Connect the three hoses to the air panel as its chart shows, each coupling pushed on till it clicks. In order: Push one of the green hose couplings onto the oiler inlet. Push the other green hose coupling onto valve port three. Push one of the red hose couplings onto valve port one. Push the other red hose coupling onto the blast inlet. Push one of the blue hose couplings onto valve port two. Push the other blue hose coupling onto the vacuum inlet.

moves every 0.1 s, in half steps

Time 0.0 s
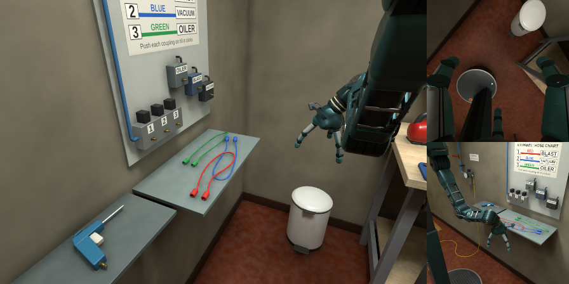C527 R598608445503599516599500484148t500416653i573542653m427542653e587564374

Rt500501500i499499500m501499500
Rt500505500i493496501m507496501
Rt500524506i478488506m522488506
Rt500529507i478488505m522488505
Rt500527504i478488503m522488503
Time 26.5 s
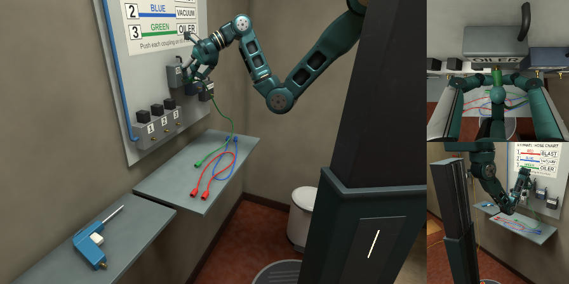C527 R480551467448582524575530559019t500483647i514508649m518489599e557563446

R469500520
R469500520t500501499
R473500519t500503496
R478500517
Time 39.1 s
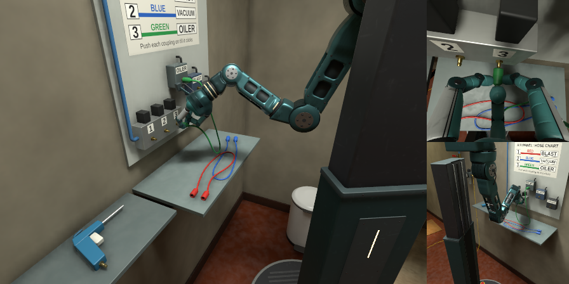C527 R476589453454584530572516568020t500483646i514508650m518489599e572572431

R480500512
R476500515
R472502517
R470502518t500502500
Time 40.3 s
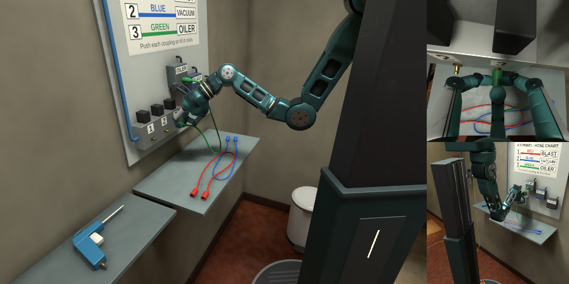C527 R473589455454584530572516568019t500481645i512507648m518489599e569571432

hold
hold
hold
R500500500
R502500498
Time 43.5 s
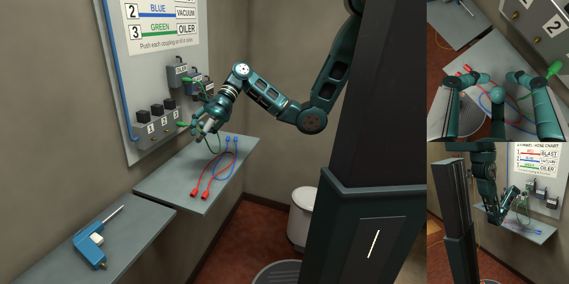C527 R489591427445583495504509599031t500475647i522513652m518489599e578574429

R524572438496438498500
R522574440496440498500
R519576444494444497500
R514574449494450497500
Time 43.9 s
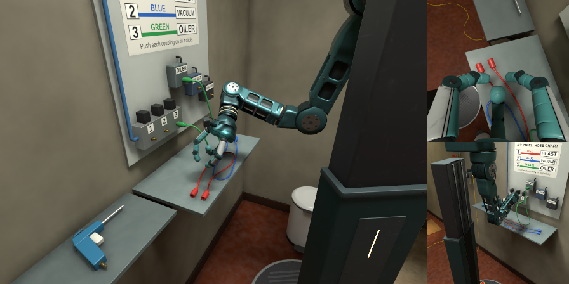C527 R494607414454584470463512592031t500475647i522513652m518489599e576574429

R509568457496460498500
R504554470498476500500
R502540482498488500500
R501524492
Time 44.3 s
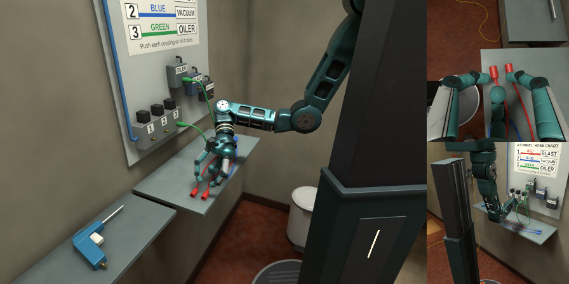C527 R496619407462583460445514582031t500475647i522513652m518489599e572573429

R498512498500498500500
hold
hold
hold
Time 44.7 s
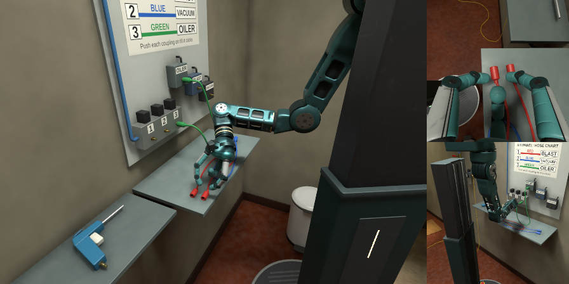C527 R495620406462583459444514582031t500475647i522513652m518489599e572572429

hold
hold
R500506496500490498500
R501514494500480498500
R497516494500476500500
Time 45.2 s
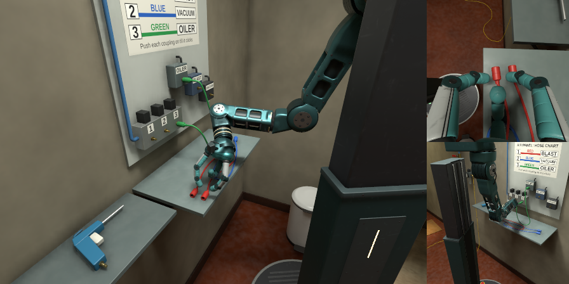C527 R496622405465583457439515578031t500475647i522513652m518489599e569571429

R497518494500478500500
R499520496500486500500
R502524498
R502520500
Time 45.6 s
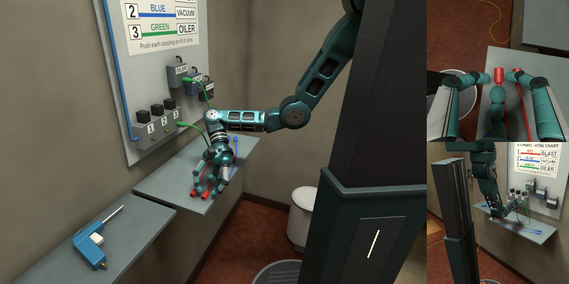C527 R495626404470583453431515571031t500475647i522513652m518489599e564569430

R500512502
R500506502
hold
hold
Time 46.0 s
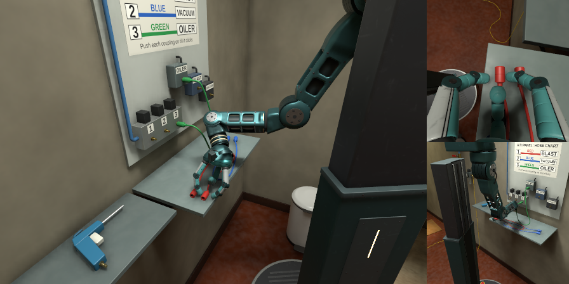C527 R495628405470583453431515571031t500475647i522513652m518489599e564569430

hold
Rt500509500i491495501
Ri484491494
Rt500508499i482489490
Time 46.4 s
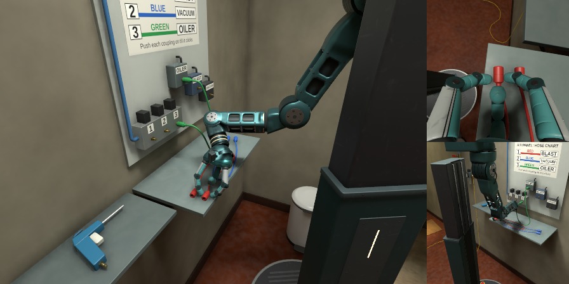C527 R495628405470583453431515571022t500481647i516509652m518489599e564569430

Rt500509495i482490489
Rt500511494i482490489
Ri483490488
Rt500512493
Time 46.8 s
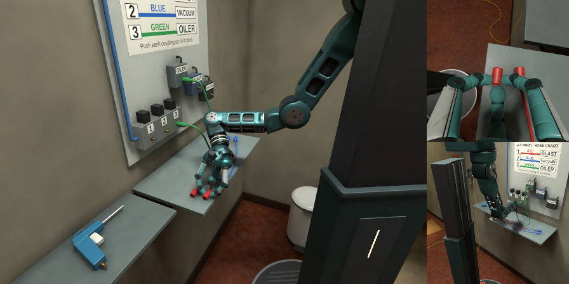C527 R495628405470583453431515571020t500481647i513507650m518489599e564569430

Rt500513493i483490488
Rt500514492
Rt500516492
hold
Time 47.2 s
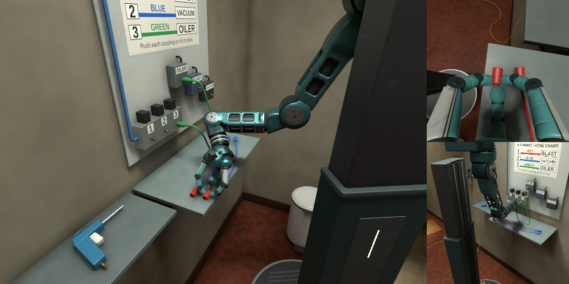C527 R495628405470583453431515571020t500481646i513507649m518489599e564569430

hold
R498482500502504500500
R494464499502512500500
R486448500504526500500
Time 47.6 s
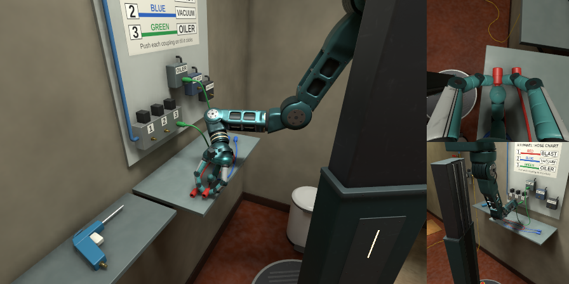C527 R495624405468584455434514574019t500483646i514508650m518489599e566570430

R482442502506542501500
R477440505506554499500
R473442507504560499500
R469446508504564499500
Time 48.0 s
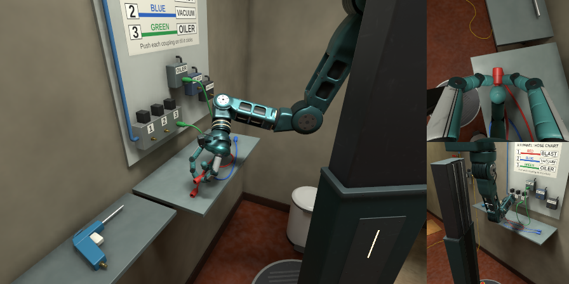C527 R490612406456586473464511593019t500483646i514508650m518489599e573573427

R469450510502564496500
R468454512500564498500
R468454512500566500500
R470454512498566502500
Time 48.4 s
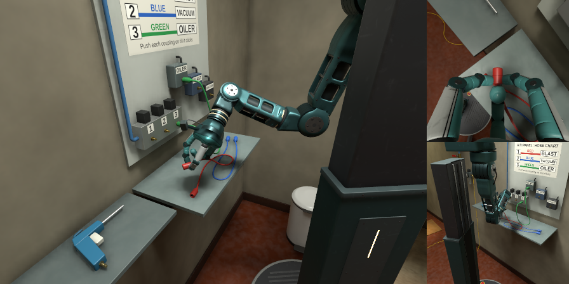C527 R483602409451587496510510599019t500483646i514508650m518489599e576574424

R468454514498564504500
R466456518495564505500
R461458519493562505500
R455464521493556507500
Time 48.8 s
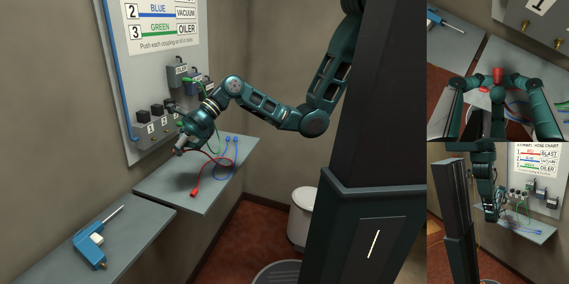C527 R475593414451586516553514584019t500483646i514508650m518489599e573573422

R451474522495546507500
R455484523497532506500
R463492520500518504500
R476496513502508502500
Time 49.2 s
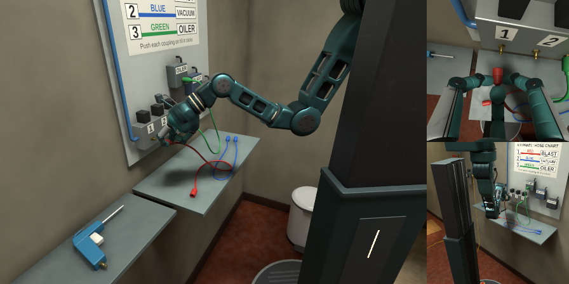C527 R466589418453585526571518568019t500483646i514508650m518489599e566570420

R489498507
R496500501
R500500500500500500500
R500500500
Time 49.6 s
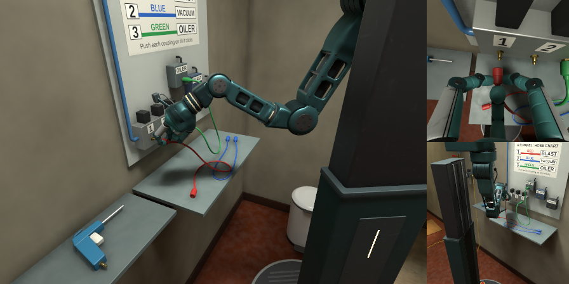C527 R465589419453584527572518567019t500483646i514508650m518489599e564570420

hold
hold
R495500505498500502500
R489500511496500503500
R487500510496500503500
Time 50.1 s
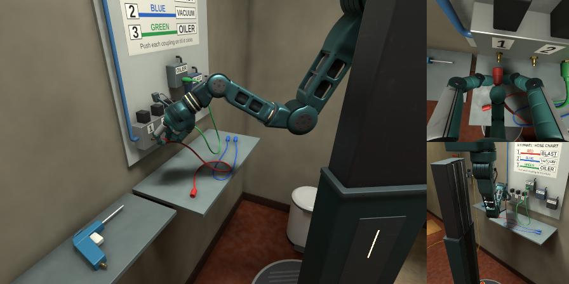C527 R463589420453584526572520567019t500483646i514508650m518489599e564570421

R485500508
R485500506
R485500508
R483500510
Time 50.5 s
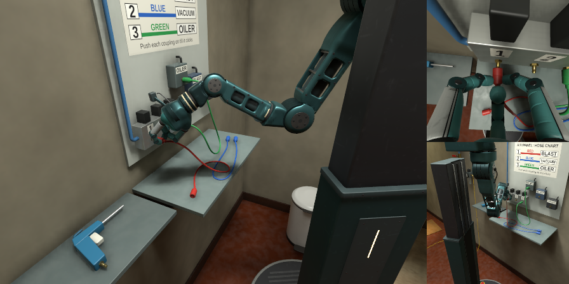C527 R460589422452584525571521567019t500483646i514508650m518489599e562569421

R480500514
R474500515
R472502517
R470500518t500500501
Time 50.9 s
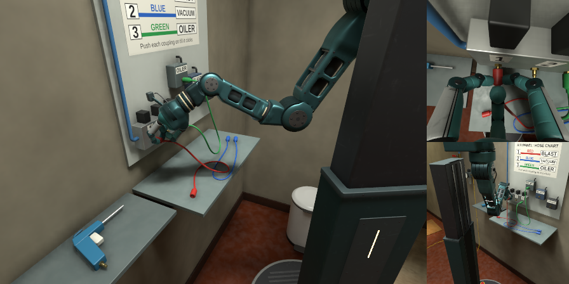C527 R459589422452584525571521567019t500484646i514508649m518489599e559568422

R467500520t500502498
Rt500505495
Rt500510494
R487500504t500516492
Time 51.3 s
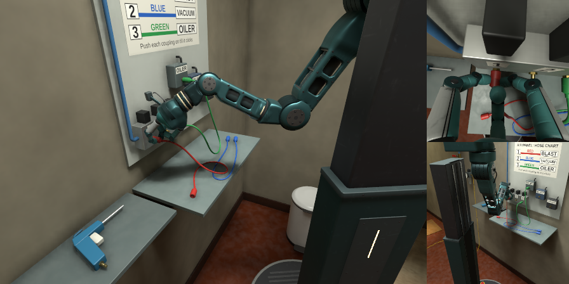C527 R457589424452584525571521567019t500478646i509505646m518489599e558567422

R496500500t500521490
hold
R496500501
hold
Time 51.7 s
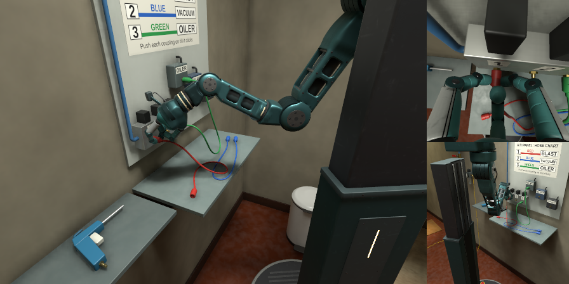C527 R457589424452584525571521567019t500479646i511506647m518489599e559568422

hold
hold
R500500502
R504502500
hold
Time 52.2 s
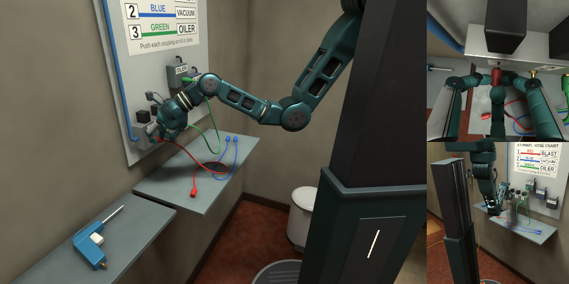C527 R458589423452584525571521567019t500480647i511506647m518489599e560568422

hold
hold
Rt500487502i509505499
Rt500483501
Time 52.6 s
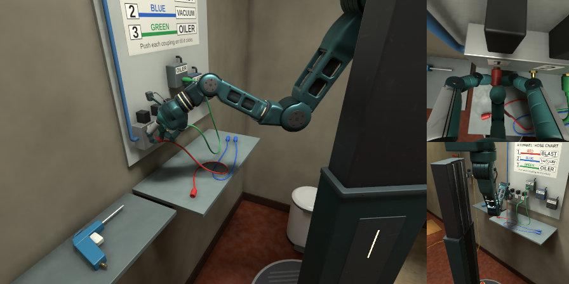C527 R458589423452584525571521567021t500478647i512507647m518489599e560568422

R502500498t500487498i509505499
Rt500496498i512507503
Rt500506500i506503505
R500500500t500508501i501501504
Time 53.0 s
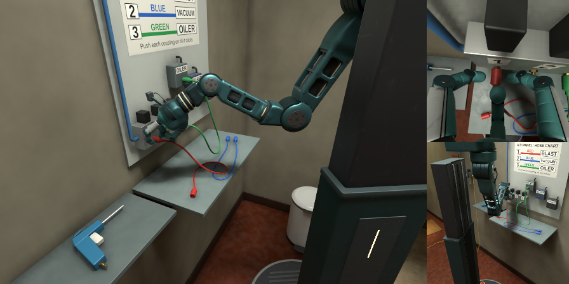C527 R458589423452584525572521567038t500467646i524514649m518489599e560568422

Rt500507501i498499503
hold
hold
R511484495500498500500
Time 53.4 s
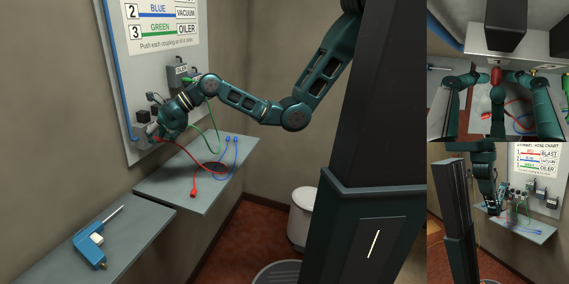C527 R458589423452584525571521567032t500474647i523513652m518489599e560568422

R522466489500494502500
R539448481502484502500
R551442478506472503500
R557456477508460501500
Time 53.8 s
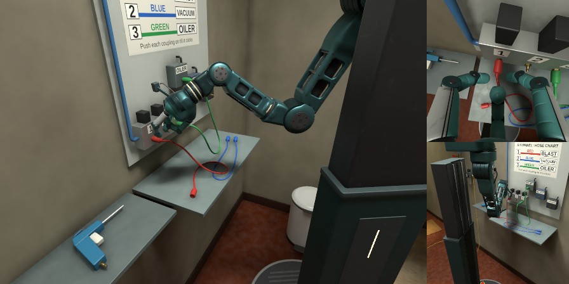C527 R465580420448583521563521575032t500474647i522513652m518489599e563569422

R555482477510448497500
R547514480511444495500
R536538482509442495500
R530552486507442495500
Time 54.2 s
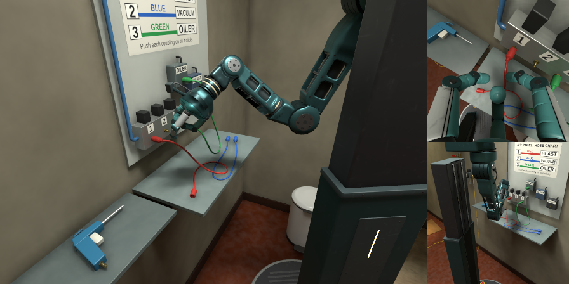C527 R475581415444583506531514594032t500474647i522513652m518489599e568571424

R526556487505442495500
R524558489505442495500
R524560489502442496500
R521562491502444498500
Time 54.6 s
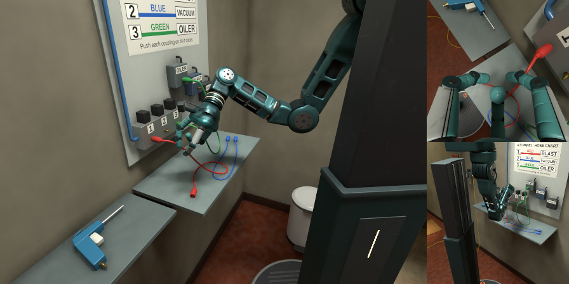C527 R480593411448584486490510599032t500474647i522513652m518489599e569571427

R521566493500446500500
R517570496498446500500
R514572500496448498500
R510570501494458497500
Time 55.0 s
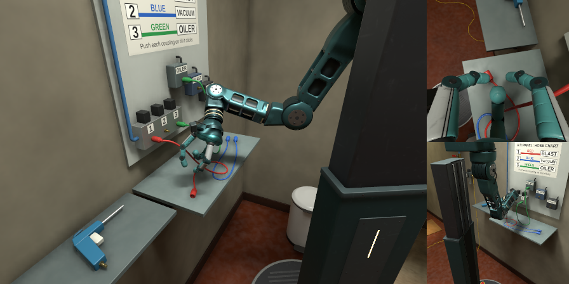C527 R484608410457584466453511588032t500474647i522513652m518489599e565570430

R506564501494470497500
R502550498496482498500
R500534496498492498500
R499520496498496500500
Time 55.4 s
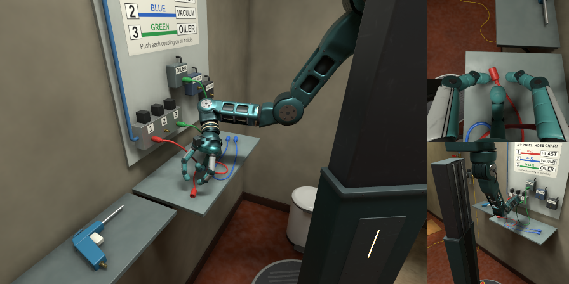C527 R485618409464583457440515579032t500474647i522513652m518489599e559567432

R500512498
hold
hold
hold
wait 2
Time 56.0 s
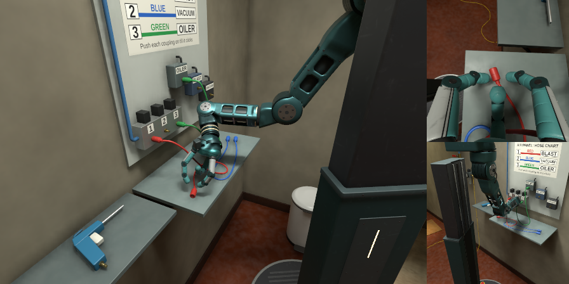C527 R485620409465583457440515578032t500474647i522513652m518489599e559567432

R499514494
R498528488502500500500
R497532490
R499528496
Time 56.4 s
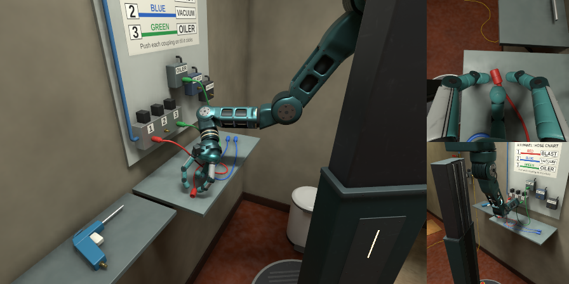C527 R485624407465583457440515578032t500474647i522513652m518489599e558566432

R500520500
R500512500
R500506500
hold
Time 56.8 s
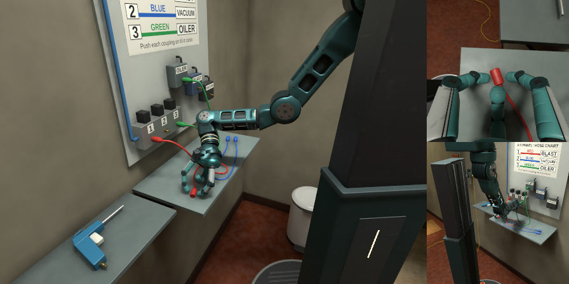C527 R485628407465583457440515578032t500474647i522513652m518489599e557566432

hold
hold
Rt500509500i491495501
Ri482489491
Ri482489491
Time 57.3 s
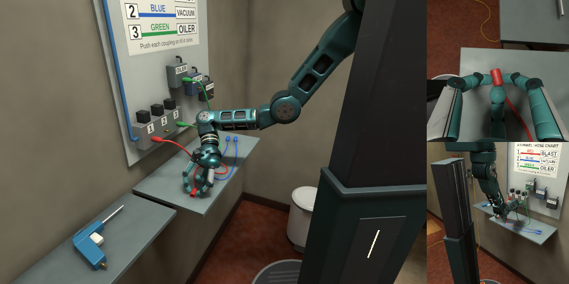C527 R485627407465583457440514578021t500480648i514508650m518489599e557566432

Rt500505498i482490489
Rt500509494i483490488
Rt500510494i483490488
Rt500513494i483490488
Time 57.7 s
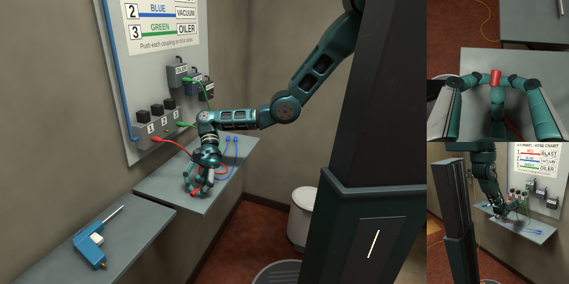C527 R485628407465583457440515578019t500477648i509505647m518489599e557566432

Rt500517492i483490487
Rt500520490
Rt500523489
hold
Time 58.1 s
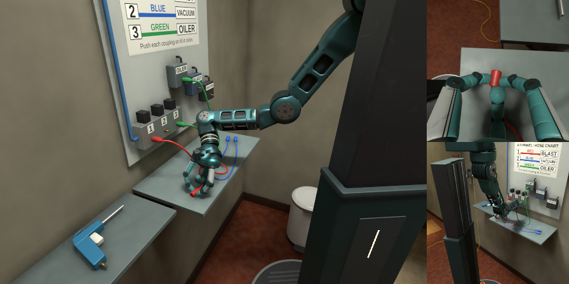C527 R485627407465583457440515578019t500478649i509505647m518489599e557566432

hold
R500494502
R500486502
R500478500
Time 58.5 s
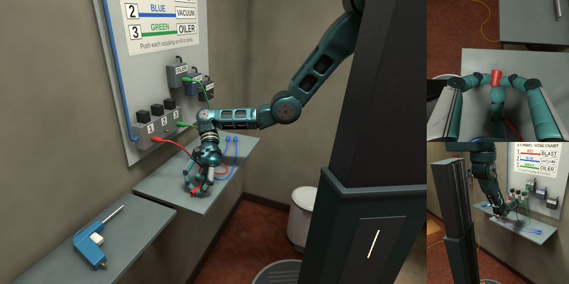C527 R485626408465583457440515578019t500479649i510506647m518489599e557566432

R500474498
R500478498
R500484500
hold
